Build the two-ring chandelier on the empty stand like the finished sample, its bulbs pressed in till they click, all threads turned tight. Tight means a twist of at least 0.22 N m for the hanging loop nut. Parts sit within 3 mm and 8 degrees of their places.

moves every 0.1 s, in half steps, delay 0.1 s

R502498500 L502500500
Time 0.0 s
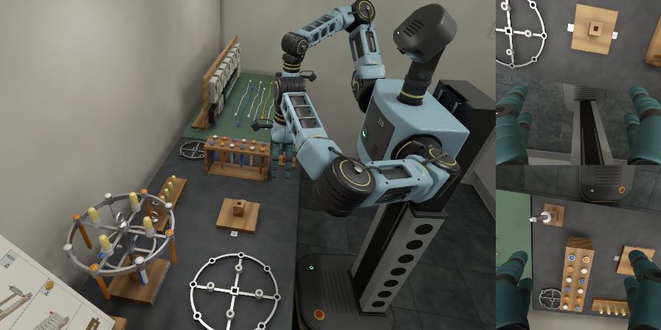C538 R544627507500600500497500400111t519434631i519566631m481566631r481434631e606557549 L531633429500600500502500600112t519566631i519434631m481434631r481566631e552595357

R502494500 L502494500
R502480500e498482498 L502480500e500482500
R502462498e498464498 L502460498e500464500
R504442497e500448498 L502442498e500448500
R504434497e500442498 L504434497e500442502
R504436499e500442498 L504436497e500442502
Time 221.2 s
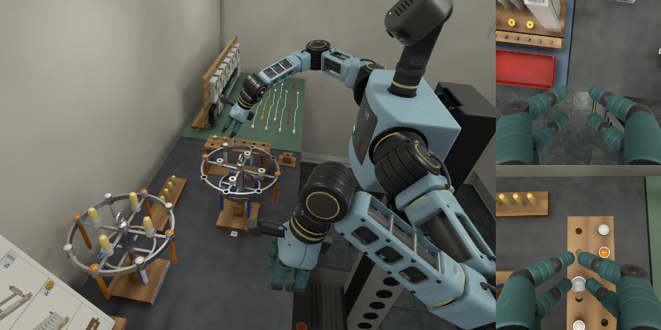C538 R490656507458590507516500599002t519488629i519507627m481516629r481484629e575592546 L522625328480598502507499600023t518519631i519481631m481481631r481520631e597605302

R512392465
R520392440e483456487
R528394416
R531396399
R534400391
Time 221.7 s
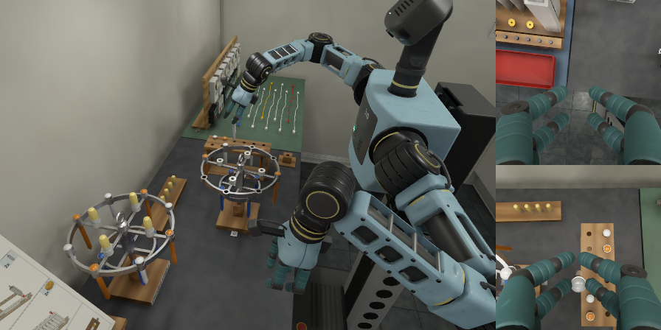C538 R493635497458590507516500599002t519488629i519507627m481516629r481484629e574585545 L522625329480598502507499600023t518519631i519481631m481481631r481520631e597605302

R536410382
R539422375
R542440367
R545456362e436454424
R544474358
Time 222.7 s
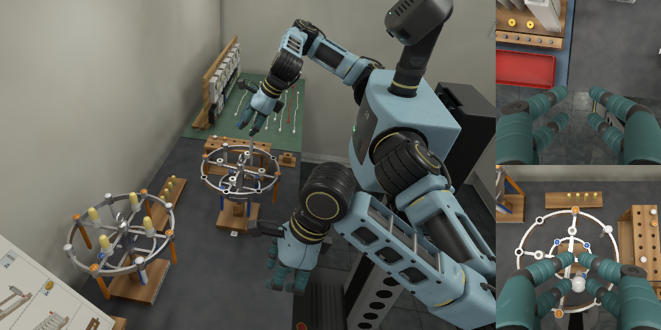C538 R508617445458590508517499599002t519488629i519507627m481516629r481484629e551569517 L522625328481598502507499600023t518519631i519481631m481481631r481520631e597605302

R546512356
R546512360
R542512379
R534510405
R522506439
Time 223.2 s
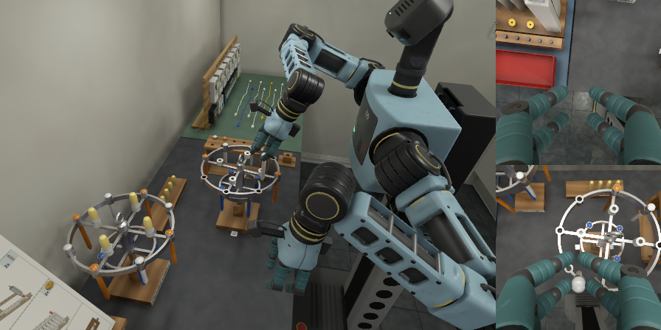C538 R516620418458591508517499599002t519488629i519507627m481516629r481484629e544567492 L522625328481598502507499600023t518519631i519481631m481481631r481520631e597605302

hold
hold
hold
hold
hold
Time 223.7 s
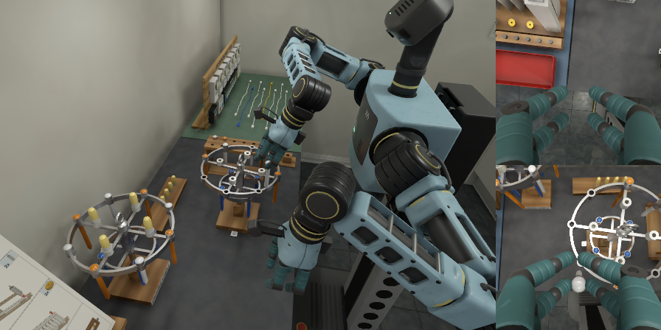C538 R518620412458591507517500599002t519488629i519507627m481516629r481484629e543567485 L522625328480598502507499600023t518519631i519481631m481481631r481520631e596605302

hold
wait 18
R501500504
R493502507
R484504513
R476504516498500500500
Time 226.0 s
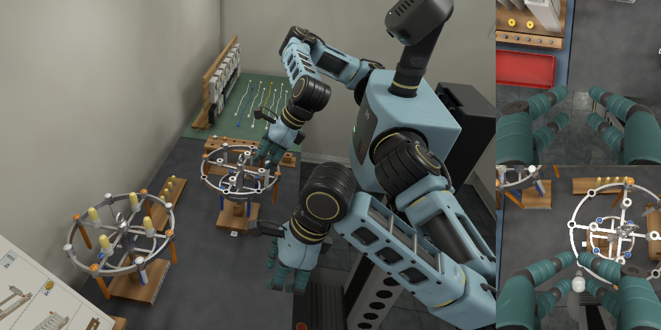C538 R517621413458591507516500599002t519488629i519507627m481516629r481484629e543567485 L522625328480598502507499600023t518519631i519481631m481481631r481520631e597605302

R473506517
R480514514
R489522508
R499530504
R502536502
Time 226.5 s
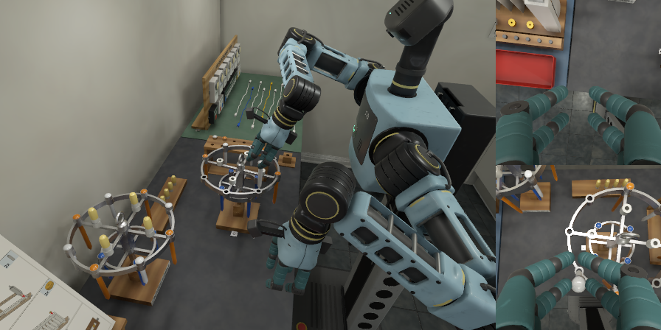C538 R513623415458591506516501599002t519488629i519507627m481516629r481484629e543569488 L522625328480598502507499600023t518519631i519481631m481481631r481520631e597605302

R502552502
R502570502
R502584502
R504590501
R504580501
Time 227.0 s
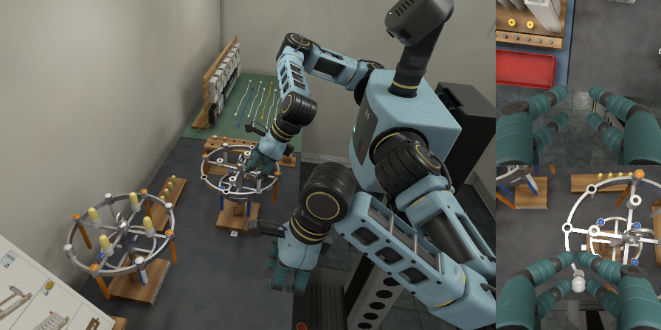C538 R513634415458591506517501599002t519488629i519507627m481516629r481484629e541573487 L522625328480598502507499600023t518519631i519481631m481481631r481520631e597605302

R504564501
R503538504
R503520504
hold
hold
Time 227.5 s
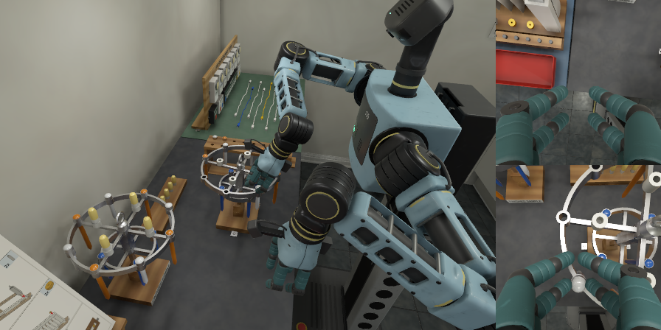C538 R513646415458591506516501599002t519488629i519507627m481516629r481484629e540578486 L522625328480598502507499600023t518519631i519481631m481481631r481520631e597605302

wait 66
Rt500498500i500503501m500494498r500506498
Rt500493502i500510503m500501500r500499500
Rt500488503i500516504m500507502r500492502
Ri500515503m500509501r500491501
Rt500494501m500508501r500492501
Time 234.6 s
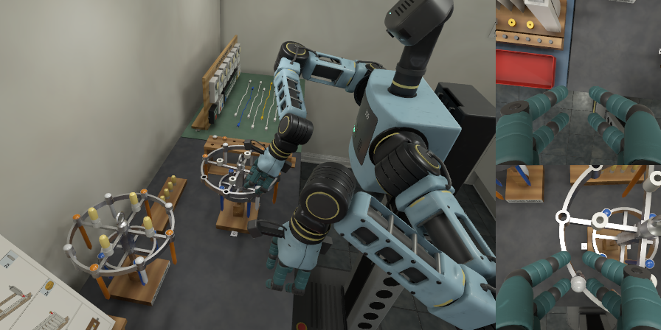C538 R513646415458591506516501599017t519482630i519515629m481518630r481482630e540579486 L522625328480598502507499600023t518519631i519481631m481481631r481520631e597605302

Rm500504501r500496501
Rr500499500
R502496502
R503478504
R501452508
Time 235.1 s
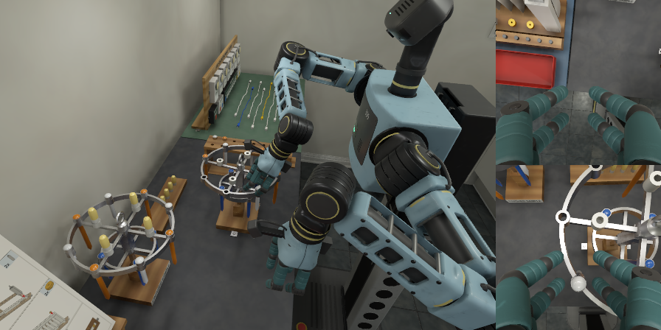C538 R513646415458591506516501599032t519476631i519524631m481525631r481475631e540579486 L522625328480598502507499600023t518519631i519481631m481481631r481520631e597605302

R496434535500502500500
R490428573500506500500e516460568
R485438610500508500500
R481450635500510500500
R480468650500510500500
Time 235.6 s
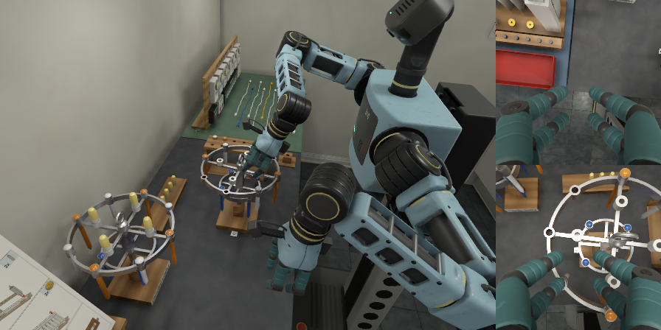C538 R511634426458591507519501598032t519476631i519525631m481525631r481475631e542573495 L522625328480598502507499600023t518519631i519481631m481481631r481520631e597605302

R478484654500510498500
R470494654502510498500
R460500651502510500500
R449512647502512500500
R442524642502512500500
